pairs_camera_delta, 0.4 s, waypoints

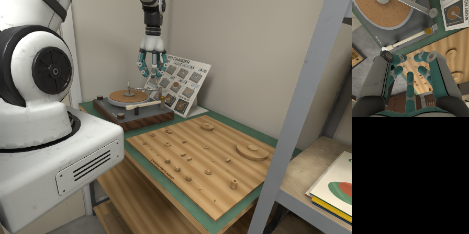R -100 -182 852, -8 91 41, 77 32 -56, 37, tips 0 -27 147, 26 -9 146, 16 22 146, -16 21 146, -26 -8 147. Base. Camera 436, 8 -91 -41

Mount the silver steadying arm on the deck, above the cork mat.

done
